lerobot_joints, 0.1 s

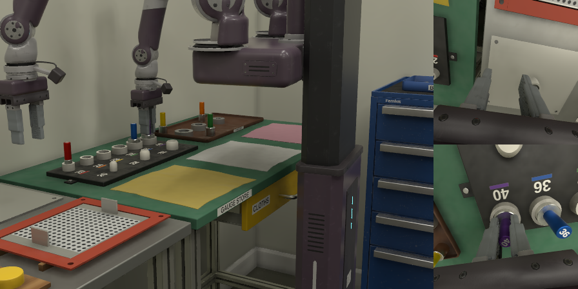R joints -9 48 33 85 -2 14 17, 440 -127 895, 1 -1 -100, 11 99 0, 18. L joints 33 39 25 89 0 28 -39, 409 411 990, -1 -1 -100, 11 99 -1, 44. Torso joints 852. Base. Camera -466 1356 1262, 40 -88 -23, -91 -41 -1
{"right_j1.pos": -9.5, "right_j2.pos": 48.0, "right_j3.pos": 32.8, "right_j4.pos": 84.9, "right_j5.pos": -1.6, "right_j6.pos": 13.8, "right_j7.pos": 17.4, "right_grip.pos": 19, "left_j1.pos": 32.7, "left_j2.pos": 39.0, "left_j3.pos": 24.7, "left_j4.pos": 88.6, "left_j5.pos": 0.5, "left_j6.pos": 28.2, "left_j7.pos": -39.4, "left_grip.pos": 47, "t1.pos": 852.1, "forward.pos": 0.0, "left.pos": 0.0, "turn_left.pos": 0.0}

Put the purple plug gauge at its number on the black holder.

{"right_j1.pos": -9.3, "right_j2.pos": 47.9, "right_j3.pos": 32.7, "right_j4.pos": 85.0, "right_j5.pos": -0.7, "right_j6.pos": 13.9, "right_j7.pos": 16.4, "right_grip.pos": 0, "left_j1.pos": 32.7, "left_j2.pos": 39.1, "left_j3.pos": 24.7, "left_j4.pos": 88.6, "left_j5.pos": 0.5, "left_j6.pos": 28.2, "left_j7.pos": -39.4, "left_grip.pos": 47, "t1.pos": 852.3, "forward.pos": 0.1, "left.pos": -0.1, "turn_left.pos": 0.0}
